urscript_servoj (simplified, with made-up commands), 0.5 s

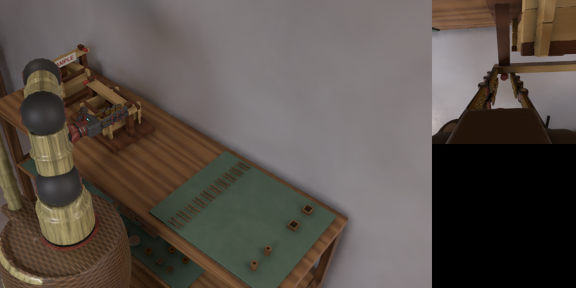R joints -57 10 78 74 -117 81 -16, 543 343 980, 100 -8 -2, 8 100 0, 30. Torso joints 249. Base. Camera -433 -887 2161, 60 45 -66, 63 -77 5
servoj([-0.9969, 0.1724, 1.3596, 1.2946, -2.0365, 1.4079, -0.2765])
rq_move(196)
set_torso([0.249])
set_base([0.000, 0.000, 0.0000])

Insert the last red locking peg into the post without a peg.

servoj([-1.0686, 0.1124, 1.3971, 1.3252, -1.9682, 1.4318, -0.2783])
set_torso([0.250])
set_base([0.000, 0.000, -0.0001])
